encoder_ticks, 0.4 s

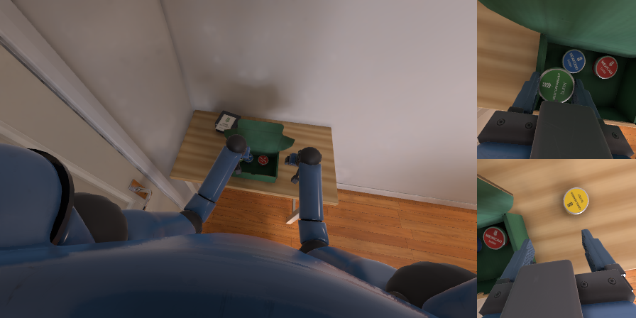R joints -6 5 98 -3 -80 9, 549 -181 101, 38 -2 -92, -6 -100 0, 80. L joints -19 7 98 -7 -85 19, 537 91 112, 35 1 -94, 1 -100 -1, 55. Torso joints 817. Base. Camera 95 12 875, 48 9 -87, 19 -98 0
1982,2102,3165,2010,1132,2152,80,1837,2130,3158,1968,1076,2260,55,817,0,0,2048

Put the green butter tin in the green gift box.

2071,2204,2986,2057,1186,2023,80,1775,2128,3151,1952,1078,2320,50,817,0,0,2048
